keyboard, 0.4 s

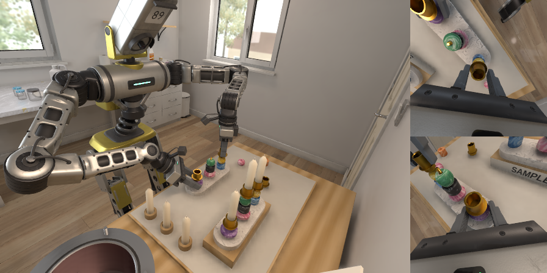R 5 503 594, 78 61 14, 17 0 -98, 45. L 105 439 712, 0 100 0, 6 0 100, 39. Base. Camera 1372, 4 47 88, 100 -7 0

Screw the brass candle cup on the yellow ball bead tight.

R> x10 L> f1 q47
